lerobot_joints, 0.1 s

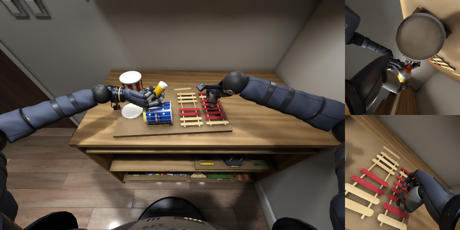R joints 77 47 -81 109 50 -73 61, 574 -168 81, 0 0 -100, 100 8 0, 8, tips 17 30 107, 18 63 108, 6 44 74, -10 40 66, -22 39 59. L joints 69 55 -82 99 -15 41 -16, 553 72 166, 66 -75 4, 73 64 24, 29, tips 15 -23 125, 24 -67 125, 6 -69 126, -10 -43 55, -22 -42 50. Torso joints 634. Base. Head 1 50. Camera 127 1 521, 64 1 -77, 2 -100 0
{"right_j1.pos": 77.4, "right_j2.pos": 46.9, "right_j3.pos": -81.0, "right_j4.pos": 109.1, "right_j5.pos": 50.0, "right_j6.pos": -73.0, "right_j7.pos": 61.0, "right_grip.pos": 8, "right_thumb_x.pos": 17.2, "right_thumb_y.pos": 30.3, "right_thumb_z.pos": 106.6, "right_index_x.pos": 17.9, "right_index_y.pos": 63.0, "right_index_z.pos": 107.7, "right_middle_x.pos": 6.1, "right_middle_y.pos": 43.6, "right_middle_z.pos": 74.3, "right_ring_x.pos": -9.8, "right_ring_y.pos": 40.0, "right_ring_z.pos": 66.1, "right_little_x.pos": -21.6, "right_little_y.pos": 38.9, "right_little_z.pos": 59.3, "left_j1.pos": 69.0, "left_j2.pos": 54.9, "left_j3.pos": -82.2, "left_j4.pos": 98.8, "left_j5.pos": -14.6, "left_j6.pos": 40.7, "left_j7.pos": -16.4, "left_grip.pos": 31, "left_thumb_x.pos": 15.1, "left_thumb_y.pos": -23.5, "left_thumb_z.pos": 124.8, "left_index_x.pos": 24.3, "left_index_y.pos": -66.8, "left_index_z.pos": 125.4, "left_middle_x.pos": 6.1, "left_middle_y.pos": -69.0, "left_middle_z.pos": 125.7, "left_ring_x.pos": -9.9, "left_ring_y.pos": -42.7, "left_ring_z.pos": 55.3, "left_little_x.pos": -22.2, "left_little_y.pos": -42.0, "left_little_z.pos": 50.4, "t1.pos": 634.4, "forward.pos": 0.0, "left.pos": 0.0, "turn_left.pos": 0.0, "pan.pos": 1.2, "tilt.pos": 50.0}

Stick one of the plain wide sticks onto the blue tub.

{"right_j1.pos": 77.4, "right_j2.pos": 46.9, "right_j3.pos": -81.0, "right_j4.pos": 109.1, "right_j5.pos": 50.0, "right_j6.pos": -73.0, "right_j7.pos": 61.0, "right_grip.pos": 9, "right_thumb_x.pos": 17.2, "right_thumb_y.pos": 30.5, "right_thumb_z.pos": 106.6, "right_index_x.pos": 17.1, "right_index_y.pos": 62.8, "right_index_z.pos": 107.9, "right_middle_x.pos": 6.0, "right_middle_y.pos": 43.6, "right_middle_z.pos": 74.9, "right_ring_x.pos": -10.2, "right_ring_y.pos": 40.0, "right_ring_z.pos": 66.5, "right_little_x.pos": -21.4, "right_little_y.pos": 38.9, "right_little_z.pos": 59.1, "left_j1.pos": 69.7, "left_j2.pos": 54.8, "left_j3.pos": -82.3, "left_j4.pos": 98.7, "left_j5.pos": -14.7, "left_j6.pos": 40.8, "left_j7.pos": -15.3, "left_grip.pos": 15, "left_thumb_x.pos": 14.7, "left_thumb_y.pos": -33.4, "left_thumb_z.pos": 122.8, "left_index_x.pos": 23.0, "left_index_y.pos": -63.1, "left_index_z.pos": 124.7, "left_middle_x.pos": 5.8, "left_middle_y.pos": -63.8, "left_middle_z.pos": 124.5, "left_ring_x.pos": -10.0, "left_ring_y.pos": -42.8, "left_ring_z.pos": 55.2, "left_little_x.pos": -21.8, "left_little_y.pos": -42.1, "left_little_z.pos": 50.3, "t1.pos": 634.5, "forward.pos": 0.0, "left.pos": 0.0, "turn_left.pos": 0.0, "pan.pos": 1.1, "tilt.pos": 50.0}
